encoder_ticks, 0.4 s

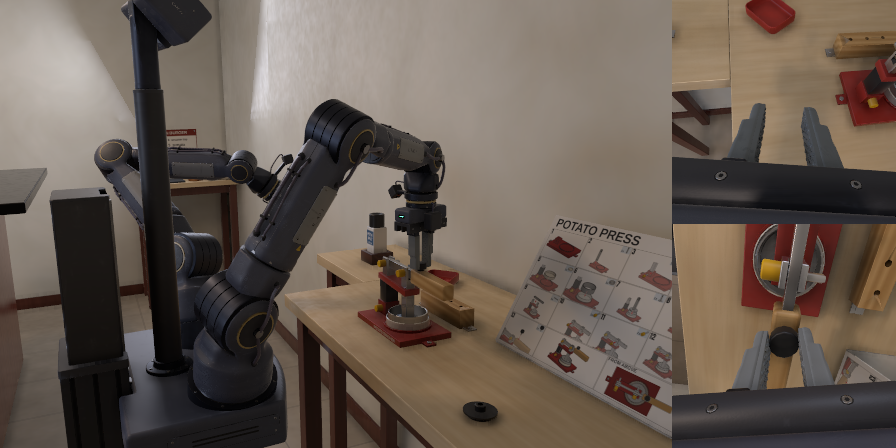R joints -17 32 10 80 -24 79 109, 493 -86 174, 0 0 -100, 97 23 0, 24. L joints -51 -36 -37 132 -57 39 -157, 384 267 217, 75 -16 -64, -21 -98 0, 31. Torso joints 521. Base. Camera -160 -1110 500, 40 90 -20, 91 -41 -2
1859,2415,2163,2954,1774,2941,3293,24,1466,1641,1626,3551,1400,2494,265,31,521,0,0,2048

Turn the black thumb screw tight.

1781,2408,2044,2958,1834,2919,3826,0,1465,1641,1626,3551,1400,2494,265,31,521,0,0,2048
